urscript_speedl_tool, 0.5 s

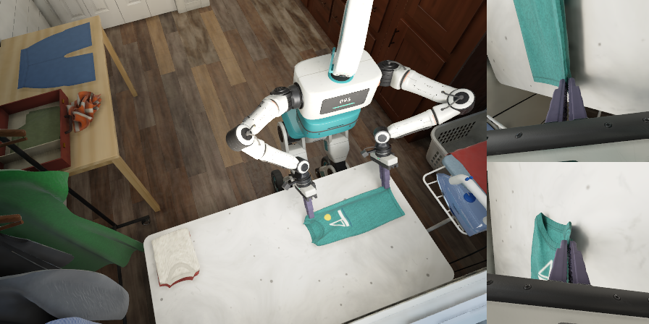R 206 1328 503, 21 82 -53, -29 57 77, 4. L 565 1327 638, 20 83 -53, -29 56 78, 5. Base. Camera 2115, -6 86 51, 100 7 0

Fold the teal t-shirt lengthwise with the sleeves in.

speedl(in_tool([-0.002, 0.024, 0.008, 0.00, 0.00, 0.00]), a=5) # right
rq_move(255) # right
speedl(in_tool([-0.001, 0.027, 0.008, 0.02, 0.00, -0.01]), a=5) # left
rq_move(242) # left
set_base([0.000, 0.000, 0.000])
